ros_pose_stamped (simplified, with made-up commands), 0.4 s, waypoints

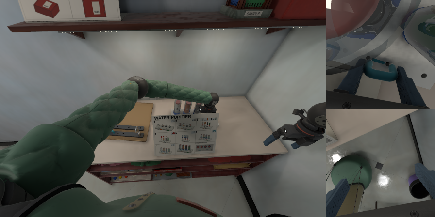R 438 -500 316, 0 0 -100, 0 -100 0, 110. L 745 -254 80, -1 0 -100, 16 -99 0, 51. Base. Head 7 47. Camera 141 0 817, 67 9 -74, 12 -99 -1
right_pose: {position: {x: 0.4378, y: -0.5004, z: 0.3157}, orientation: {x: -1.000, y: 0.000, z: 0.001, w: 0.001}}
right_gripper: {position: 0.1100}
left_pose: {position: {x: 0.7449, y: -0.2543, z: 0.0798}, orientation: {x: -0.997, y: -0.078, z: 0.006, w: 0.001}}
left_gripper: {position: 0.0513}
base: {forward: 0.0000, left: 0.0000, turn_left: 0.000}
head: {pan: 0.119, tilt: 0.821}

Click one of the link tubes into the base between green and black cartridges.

right_pose: {position: {x: 0.4379, y: -0.5002, z: 0.3158}, orientation: {x: -1.000, y: 0.000, z: 0.001, w: 0.000}}
left_pose: {position: {x: 0.7445, y: -0.2498, z: 0.0785}, orientation: {x: -0.999, y: -0.031, z: 0.007, w: 0.002}}
left_gripper: {position: 0.0390}
